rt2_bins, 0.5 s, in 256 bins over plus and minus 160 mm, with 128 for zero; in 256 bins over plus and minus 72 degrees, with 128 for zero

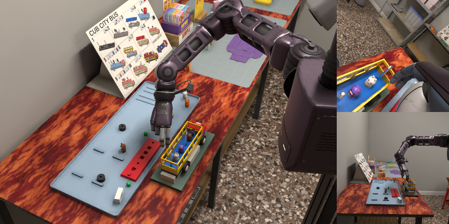R 421 -196 122, -2 -1 -100, 3 100 -1, 65, tips 12 0 105, 20 78 106, 5 78 105, -8 34 55, -18 32 50. Base. Camera 332 675 987, 7 -75 -66, -100 -10 0

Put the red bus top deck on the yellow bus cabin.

0 145 129 124 129 128 77 48 128 128 128 128 128 128 128 128 128 128 128 128 128 128 128 128 128 128
